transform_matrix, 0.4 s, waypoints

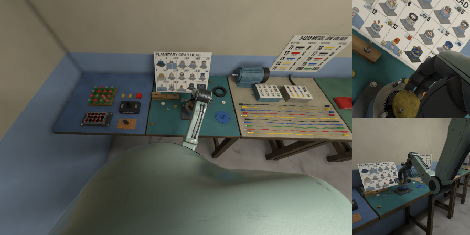R 558 -315 991, 0 0 -100, 91 -41 0, 50, tips 20 21 149, 31 90 150, 8 90 150, -14 52 68. Base. Camera 94 -23 1712, 48 -17 -86, -33 -94 0
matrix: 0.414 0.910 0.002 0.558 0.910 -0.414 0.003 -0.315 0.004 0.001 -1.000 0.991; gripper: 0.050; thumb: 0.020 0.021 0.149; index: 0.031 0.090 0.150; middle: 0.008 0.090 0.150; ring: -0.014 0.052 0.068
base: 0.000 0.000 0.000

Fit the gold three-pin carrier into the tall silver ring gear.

matrix: 0.415 0.910 0.007 0.559 0.910 -0.414 -0.009 -0.315 -0.005 0.010 -1.000 0.988; gripper: 0.035; thumb: 0.021 0.040 0.145; index: 0.030 0.080 0.148; middle: 0.008 0.080 0.147; ring: -0.014 0.051 0.068
